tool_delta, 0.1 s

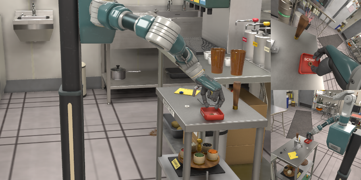R 325 600 1732, 4 100 -1, 95 -4 -30, 24, tips 15 27 124, 25 66 125, 6 66 125, -10 41 57, -22 41 51. Base. Camera 652, 0 30 96, 100 -1 0

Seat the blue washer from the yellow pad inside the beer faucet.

R511494476500500500506t500497500i499504500m500503500r500499504l501499504 B500500500
